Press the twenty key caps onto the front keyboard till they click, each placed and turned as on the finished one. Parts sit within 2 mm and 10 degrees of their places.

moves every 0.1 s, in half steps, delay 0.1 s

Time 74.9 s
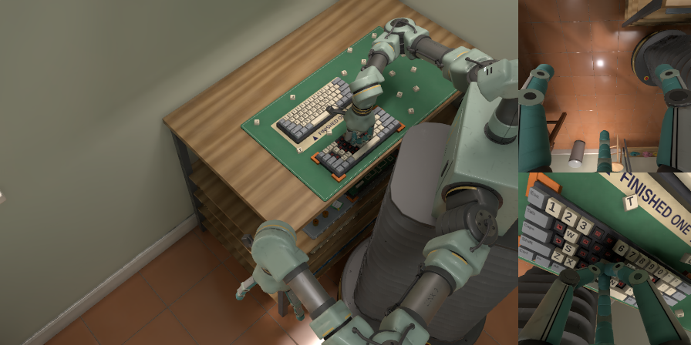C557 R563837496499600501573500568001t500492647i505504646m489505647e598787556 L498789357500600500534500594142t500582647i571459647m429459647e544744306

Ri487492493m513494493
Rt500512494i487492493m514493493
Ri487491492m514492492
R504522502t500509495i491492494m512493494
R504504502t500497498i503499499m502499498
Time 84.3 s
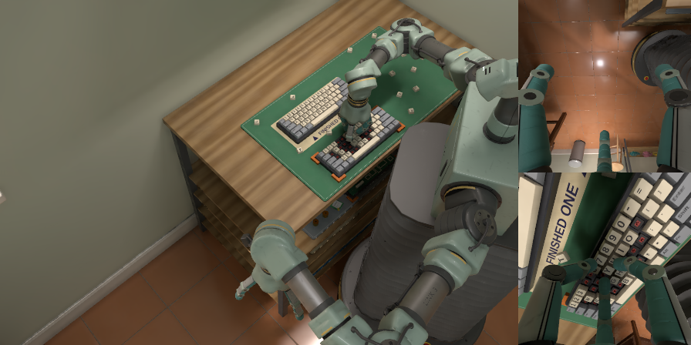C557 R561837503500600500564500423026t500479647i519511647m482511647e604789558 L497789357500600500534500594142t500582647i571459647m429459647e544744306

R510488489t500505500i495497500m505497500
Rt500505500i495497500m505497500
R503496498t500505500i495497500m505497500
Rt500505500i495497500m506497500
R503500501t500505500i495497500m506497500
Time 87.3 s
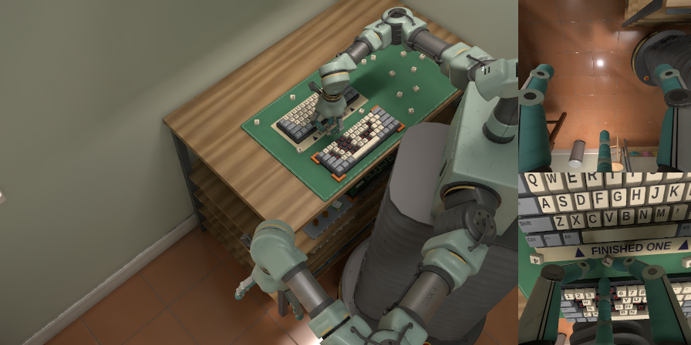C557 R542840510500600500599500516027t500479646i519511646m481511646e595779557 L497789357500600500534500594142t500582647i571459647m429459647e544744306

R501502502
hold
hold
R503506501500492500500
R504514500500484500500
R504520500
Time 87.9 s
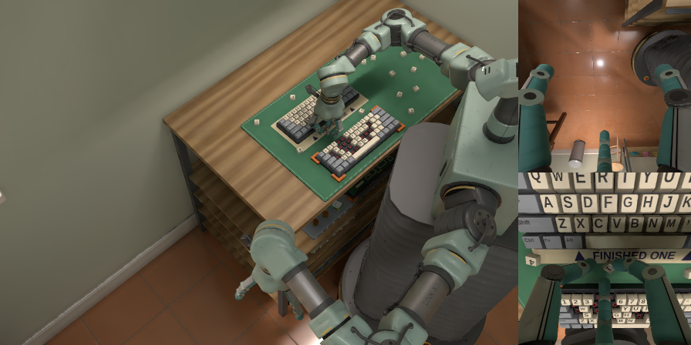C557 R542842510500600500598500521027t500479646i519511646m481511646e595780557 L497789357500600500534500594142t500582647i571459647m429459647e544744306

R502516499
R502510499
hold
R503500501
hold
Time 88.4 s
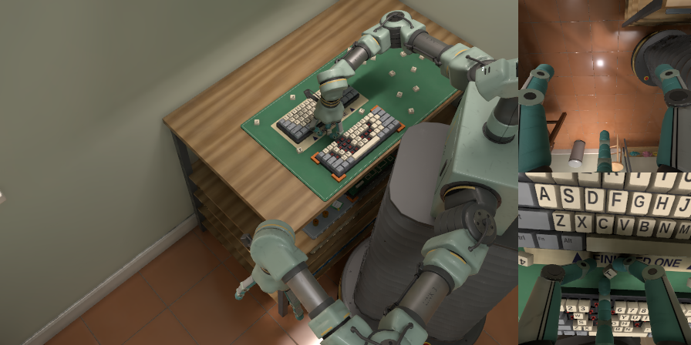C557 R542845510500600500597500526027t500479646i519511646m481511646e595781556 L497789357500600500534500594142t500582647i571459647m429459647e544744306

hold
Rt500504500i496498500m504498500
hold
Rt500504500
Rt500504500i496498500m504497500
Rt500504500i496498500m504498500
Rt500504500i496498500m505497500
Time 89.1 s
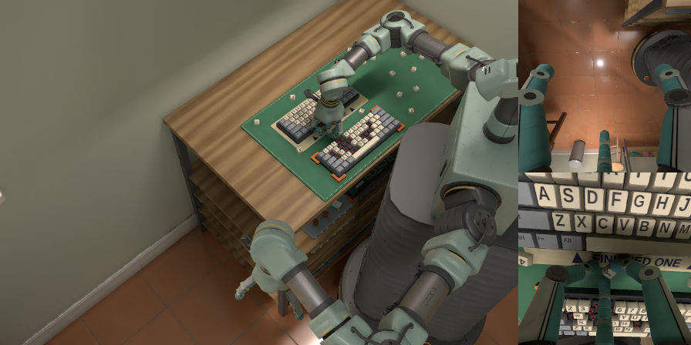C557 R542845510500600500597500526017t500484646i515508647m484509647e595781556 L497789357500600500534500594142t500582647i571459647m429459647e544744306

Rt500504501i500501500m501500500
Rt500504500m500500499
Rt500505500
Rt500505500
Rt500505500
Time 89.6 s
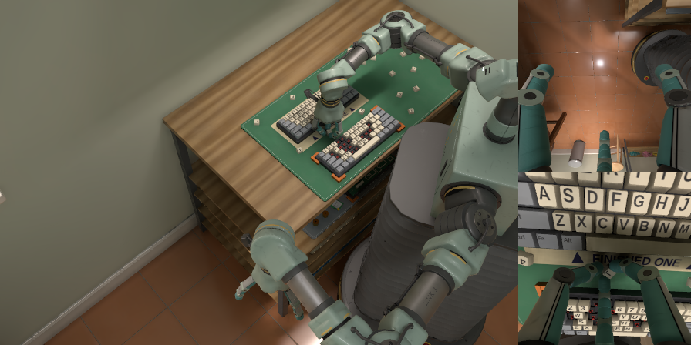C557 R542845510500600500597500526013t500491647i514508647m484509647e595781556 L497789357500600500534500594142t500582647i571459647m429459647e544744306

Rt500501500i499499500
Rt500502498i495497498m506497498
Rt500504497i492495496m508495496
hold
hold
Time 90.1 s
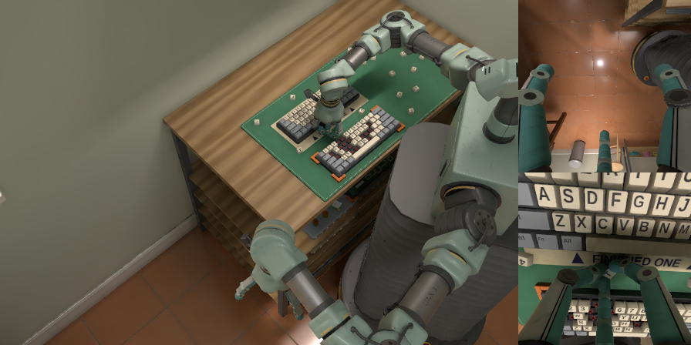C557 R542845510500600500597500526008t500494645i513507646m486508646e595781556 L497789357500600500534500594142t500582647i571459647m429459647e544744306

R503484501m507497497
R503462501i493498497
R508440498498510501500
R514428492498526501500
R526438485500548500500
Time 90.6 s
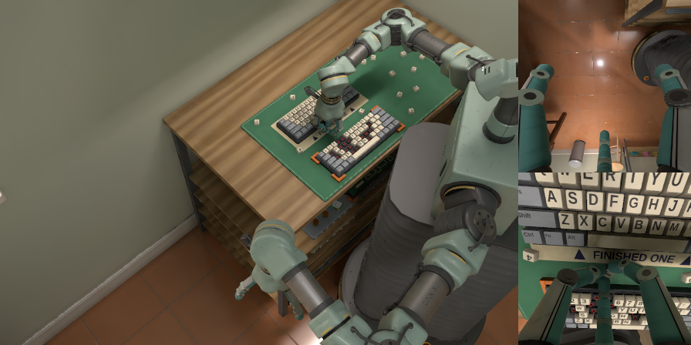C557 R543838510500600500597500523008t500494645i513507646m486507646e595777557 L497789357500600500534500594142t500582647i571459647m429459647e544744306

R535462477500570500500e504512500
R544486472500586500500
R549498469500594500500
R550502471500594500500
R546508471499588498500
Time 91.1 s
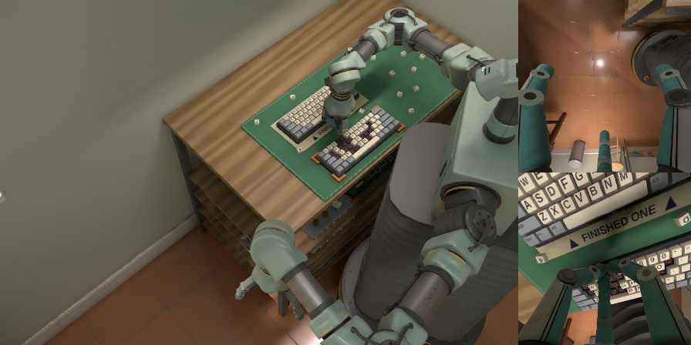C557 R551832505499600500595501467008t500494645i513507646m486507646e597781557 L497789357500600500534500594142t500582647i571459647m429459647e544744306

R539514475499574498500
R528518484499554498500
R517514490500534500500
hold
R506502499500506500500
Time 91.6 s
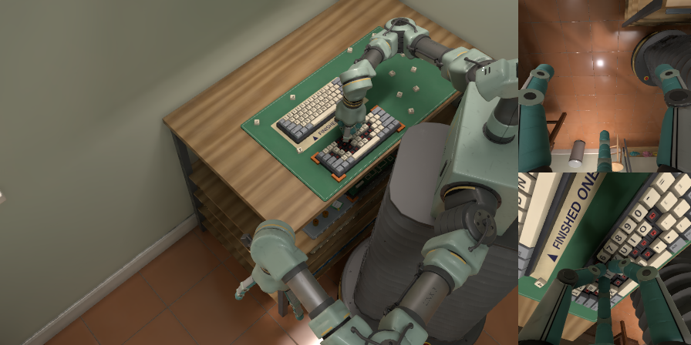C557 R557835500500600500571500429008t500494645i513507646m486507646e599788556 L497789357500600500534500594142t500582647i571459647m429459647e544744306

hold
R503498501
hold
R501500502500498500500
R503504501500494500500
R503506501
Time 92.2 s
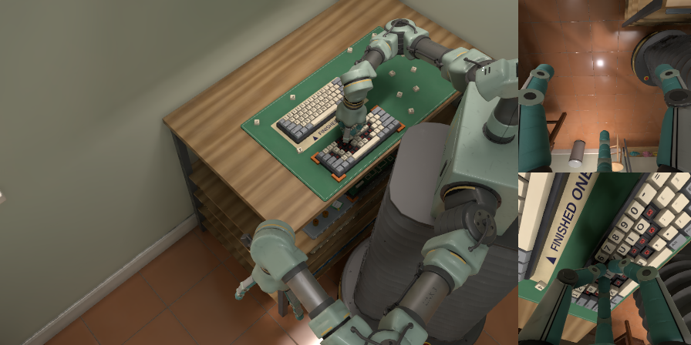C557 R557836500500600500570500429008t500494645i513507646m486507646e599788556 L497789357500600500534500594142t500582647i571459647m429459647e544744306

R503506501
R503504501
hold
hold
hold
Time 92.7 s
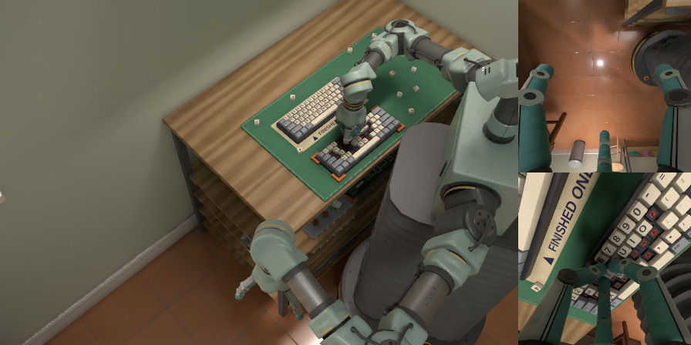C557 R557837500500600500571500430008t500494645i513507646m486507646e599788556 L497789357500600500534500594142t500582647i571459647m429459647e544744306

Rt500503499i494499498m505498498
Rt500501499i498500499m502499499
Rt500499500i501500500m499500500
Rt500497500i502501500m498501500
Rt500496500i503501500m497502500
Rt500496500i504502500m496502500
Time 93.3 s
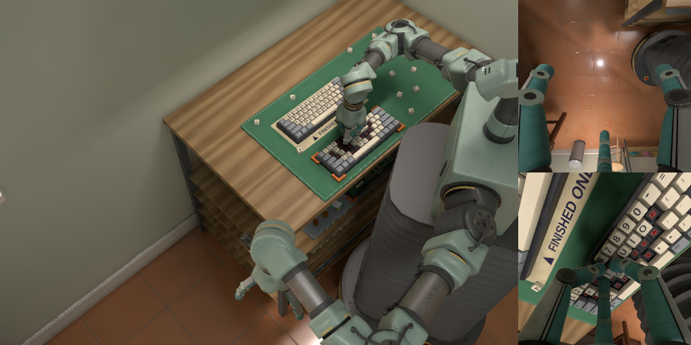C557 R557837500500600500571500430013t500491646i515508646m484508646e599788556 L497789357500600500534500594142t500582647i571459647m429459647e544744306

Rt500489501i505503500m495503500
Rt500490501i502502500m498502500
Rm501500500
Rt500496500
hold
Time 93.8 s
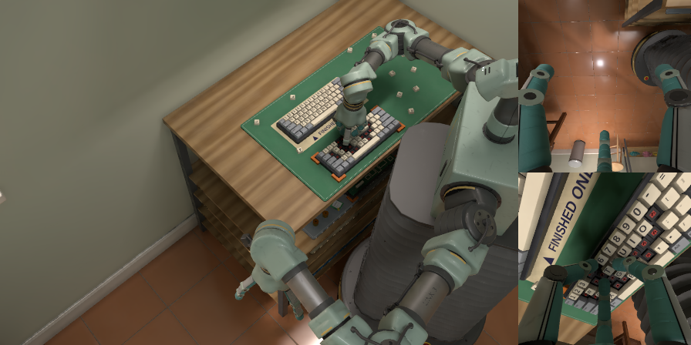C557 R557837500500600500571500430026t500479646i519510646m482510646e599788556 L497789357500600500534500594142t500582647i571459647m429459647e544744306

Rm501500500
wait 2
R506494494t500504500i496498500m504498500
R510490489
R511488491t500504500i496498500
R509492495t500504500i496498500m504498500
Rt500504500i496498500
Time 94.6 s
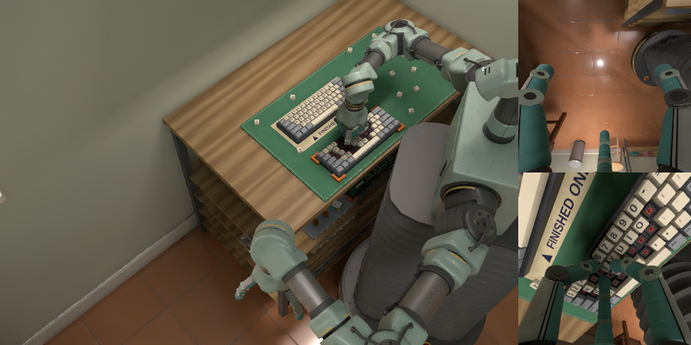C557 R558836499500600500572500430017t500483646i515508646m485508646e598788556 L497789357500600500534500594142t500582647i571459647m429459647e544744306

Rt500504500i496498500m504498500
R503502501t500504500i496498500m504498500
R503504501t500504500i496498500m504498500
R503510501t500504500i496498500m504498500
R503516501t500504500i496498500m504497500
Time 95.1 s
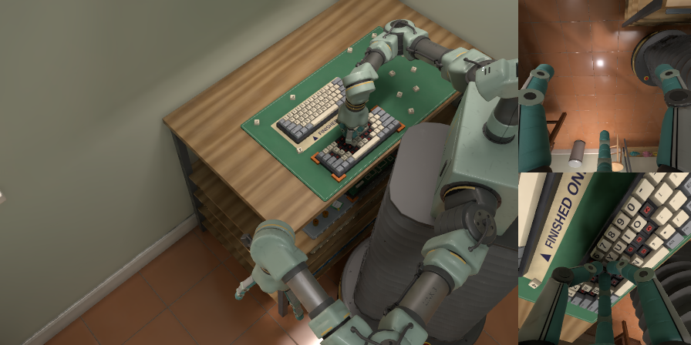C557 R559837499500600500572500430005t500490646i509505647m491506646e598789556 L497789357500600500534500594142t500582647i571459647m429459647e544744306

R503524501t500504500i496498500m504497500
R503532501t500505500i496498500m503498500
R502532503t500503499i497499499m503499499
R502532503t500514492i483492490m516491490
Rt500524484i471484477m528484477
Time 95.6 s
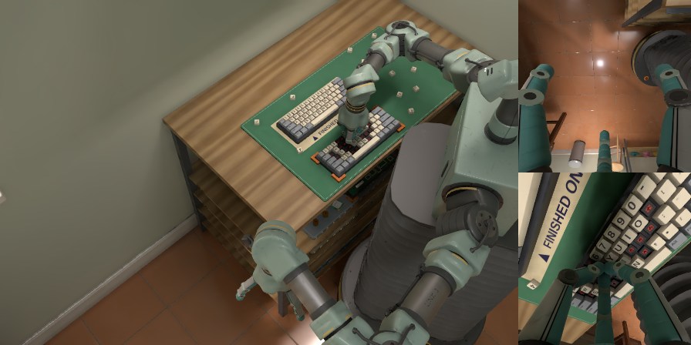C557 R559837498499600500571501430000t500492647i507503646m493503646e599789555 L498789356500600500534500594142t500582647i571459647m429459647e544744307

Rt500530478i466481468m534481468
Rt500529479m533481469
R505526501t500527480i468482470m532481470
R505510501t500517487i478487481m522487481
R506492503t500496497i499500496m500500496
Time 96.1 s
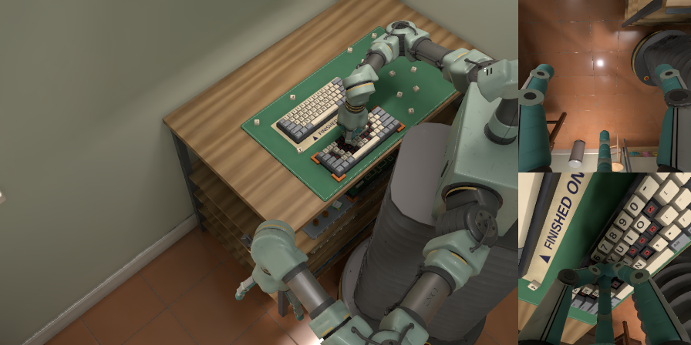C557 R558838499499600500571501430000t500494646i505503644m495503644e599789555 L497789357500600500534500594142t500582647i571459647m429459647e544744307

R515474510t500482501i516510502m484509502
R526458522500502500500t500481502i518511503m482511503
R553460543501506502500
R578476566501512502500
R600492588500516500500t500498500
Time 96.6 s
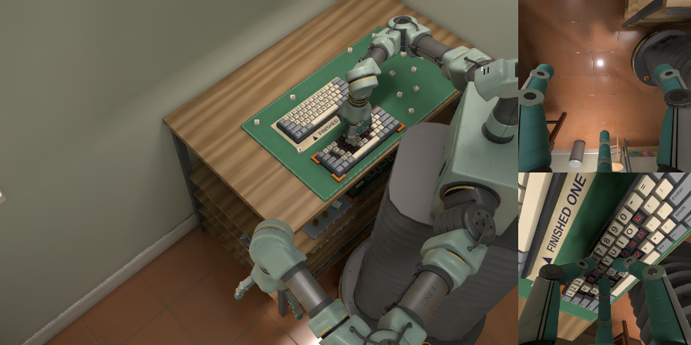C557 R564833504500600500570500429034t500474647i522512646m478512647e607785561 L497789357500600500534500594142t500582647i571459647m429459647e544744306

R612498601500518500500i501501500
R616500608500518500500
R619498609500518500500
R619498609500518500500
R619498609500520500500
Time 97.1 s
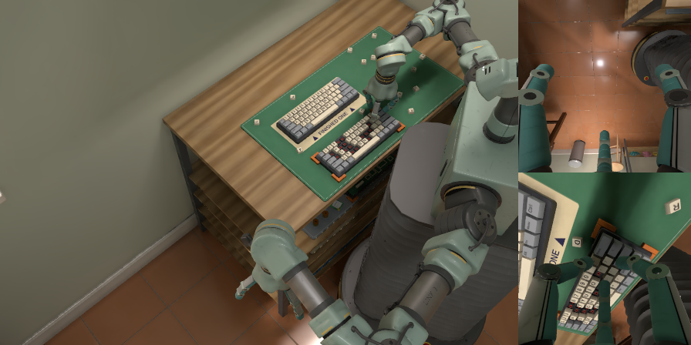C557 R588832526499600500560500420037t500473647i523513647m477513647e648772569 L497789357500600500534500594142t500582647i571459647m429459647e544744306

R619498609500520500500
R618500607500520500500e638366454
R612516601502518499500e609388453
R603532593502516499500e577424457
R579544572500512500500
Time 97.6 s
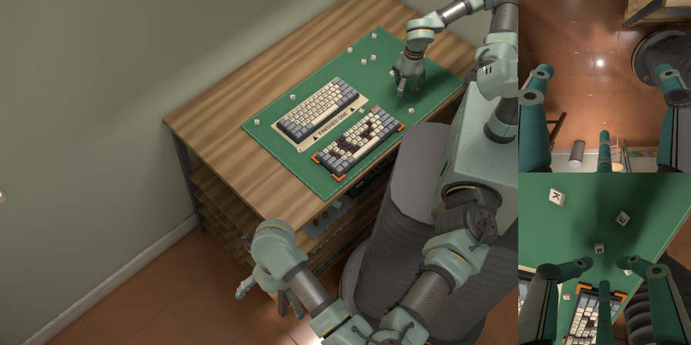C557 R612834549500600500548500412037t500473647i523513647m477513647e677745560 L497789357500600500534500594142t500582647i571459647m429459647e544744306

R554542549500508500500
R528528525
hold
hold
R502498499
